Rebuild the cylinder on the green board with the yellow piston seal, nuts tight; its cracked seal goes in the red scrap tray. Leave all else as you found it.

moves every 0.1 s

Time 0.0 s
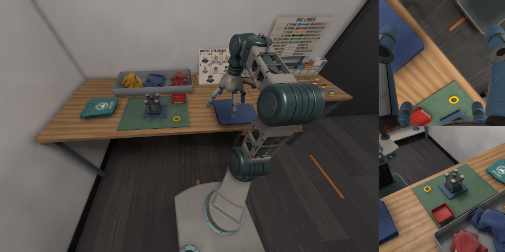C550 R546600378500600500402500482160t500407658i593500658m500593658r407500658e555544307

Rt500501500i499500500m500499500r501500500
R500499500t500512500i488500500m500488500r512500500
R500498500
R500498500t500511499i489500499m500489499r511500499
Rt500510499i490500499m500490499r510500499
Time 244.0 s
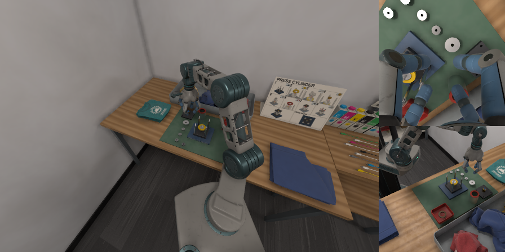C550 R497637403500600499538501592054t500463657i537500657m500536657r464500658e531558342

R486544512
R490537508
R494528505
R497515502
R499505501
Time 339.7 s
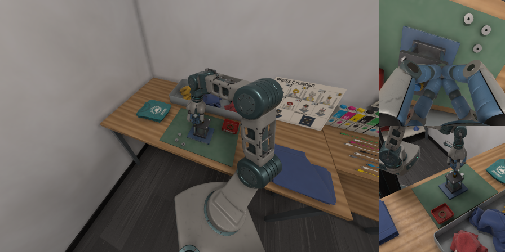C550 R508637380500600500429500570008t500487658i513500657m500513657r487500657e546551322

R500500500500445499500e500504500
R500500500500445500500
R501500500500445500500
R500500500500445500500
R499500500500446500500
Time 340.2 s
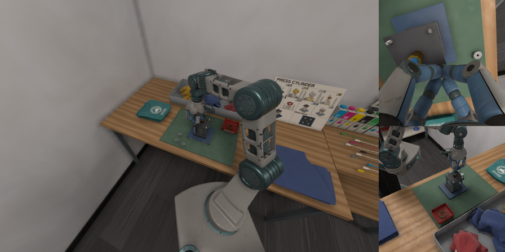C550 R508637380500600500403500476007t500487658i513500657m500513657r487500657e547552322

R500500500500446500500
R500500500500445500500
R500500500500445500500
R500500500501445500500
R500500500501446500500e501504499
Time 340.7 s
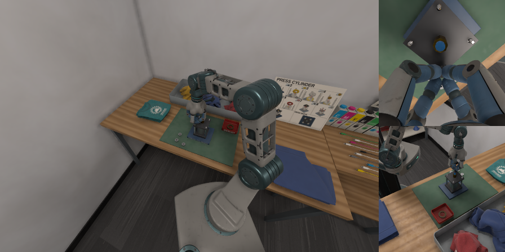C550 R508637380500600500469500405007t500487658i513500657m500513657r487500657e546552322

R500500500500449500500
R500505499500468500500
R500510500500492500500
R500508500500521500500
R501503500500543500500
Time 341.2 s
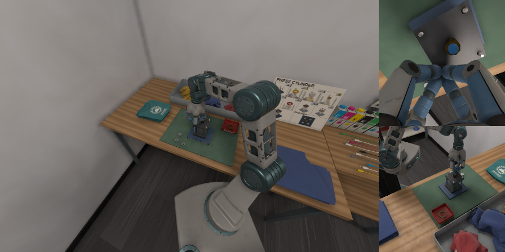C550 R508639381500600500485500401007t500487657i512500657m500513657r487500657e546553323

R501503500500553500500r501500500
R500503500500556500500t500501500m500499500
R500503500500556500500i500500501
R500503500499556500500
R500503500499556500500e500502501
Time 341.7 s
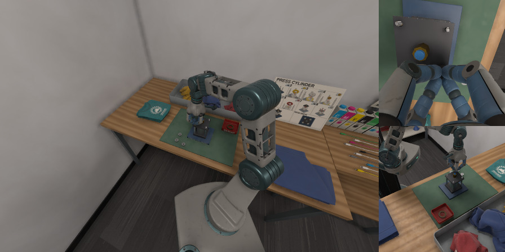C550 R508639381500600501413500450007t500487658i512500657m500513658r487500658e546552323

R500503500499556500500
R500503500500555500500m500498500
R500503500500555500500i501500500
R500503500500556500500
R500503500500556500500m500498499
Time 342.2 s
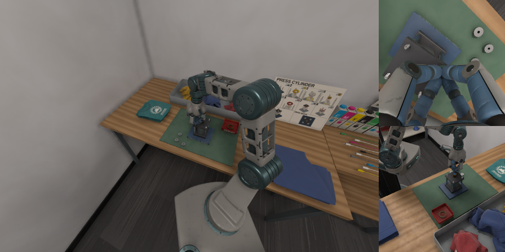C550 R508639381500600501417500556006t500487658i512500657m500513658r487500658e546552323

R500503500500553500500e500504501
R500503500499533500500
hold
hold
hold
R500500500
